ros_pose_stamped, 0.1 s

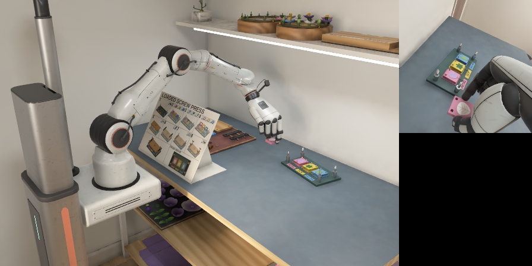R 784 -100 100, 20 -5 -98, -17 -99 1, 22, tips 21 36 177, 21 95 178, 10 64 89, -14 61 79, -31 60 72. Base. Camera -478 -1168 799, 57 72 -38, 78 -62 -1
pose: {position: {x: 0.7845, y: -0.1001, z: 0.0997}, orientation: {x: 0.991, y: -0.084, z: 0.103, w: 0.015}}
gripper: {position: 0.0216}
thumb: {thumb_x: 0.0210, thumb_y: 0.0363, thumb_z: 0.1767}
index: {index_x: 0.0215, index_y: 0.0946, index_z: 0.1783}
middle: {middle_x: 0.0096, middle_y: 0.0637, middle_z: 0.0892}
ring: {ring_x: -0.0143, ring_y: 0.0611, ring_z: 0.0794}
little: {little_x: -0.0312, little_y: 0.0596, little_z: 0.0723}
base: {forward: 0.0000, left: 0.0000, turn_left: 0.000}

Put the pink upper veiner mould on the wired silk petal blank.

pose: {position: {x: 0.7947, y: -0.1503, z: 0.1028}, orientation: {x: 0.990, y: -0.093, z: 0.107, w: 0.020}}
gripper: {position: 0.0065}
thumb: {thumb_x: 0.0223, thumb_y: 0.0456, thumb_z: 0.1752}
index: {index_x: 0.0225, index_y: 0.0859, index_z: 0.1765}
middle: {middle_x: 0.0096, middle_y: 0.0630, middle_z: 0.0889}
ring: {ring_x: -0.0145, ring_y: 0.0616, ring_z: 0.0790}
little: {little_x: -0.0304, little_y: 0.0589, little_z: 0.0731}
